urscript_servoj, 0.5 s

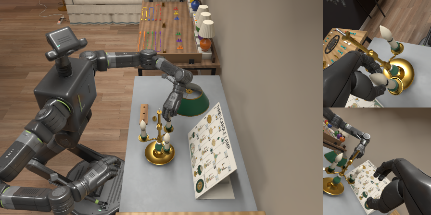R joints 119 112 -105 112 153 -62 -70, 332 -374 340, 35 54 -76, 41 64 65, 49, tips 15 15 124, 24 79 125, 6 78 125, -10 40 66, -22 39 60. L joints 87 27 -75 75 115 -85 -66, 493 58 238, -1 0 -100, 40 92 -1, 24, tips 15 -27 124, 23 -67 125, 6 -67 125, -10 -42 59, -21 -41 54. Torso joints 260. Base. Camera 612 -891 1197, -12 72 -69, 99 16 0
servoj([2.0733, 1.9578, -1.8362, 1.9467, 2.6737, -1.0737, -1.2230]) # right
rq_move(125) # right
set_thumb([0.015, 0.015, 0.124]) # right
set_index([0.024, 0.079, 0.125]) # right
set_middle([0.006, 0.078, 0.125]) # right
set_ring([-0.010, 0.040, 0.066]) # right
set_little([-0.022, 0.039, 0.060]) # right
servoj([1.5145, 0.4642, -1.3066, 1.3003, 2.0091, -1.4773, -1.1435]) # left
rq_move(191) # left
set_thumb([0.015, -0.027, 0.124]) # left
set_index([0.023, -0.067, 0.125]) # left
set_middle([0.006, -0.067, 0.125]) # left
set_ring([-0.010, -0.042, 0.059]) # left
set_little([-0.021, -0.041, 0.054]) # left
set_torso([0.260])
set_base([0.000, 0.000, 0.0000])

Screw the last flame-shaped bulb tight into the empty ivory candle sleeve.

set_index([0.024, 0.078, 0.125]) # right
set_little([-0.021, 0.039, 0.060]) # right
servoj([1.5110, 0.5004, -1.3092, 1.3663, 1.9743, -1.4088, -1.0427]) # left
rq_move(181) # left
set_thumb([0.015, -0.025, 0.125]) # left
set_index([0.024, -0.069, 0.126]) # left
set_middle([0.006, -0.069, 0.126]) # left
set_base([0.000, 0.000, -0.0003])
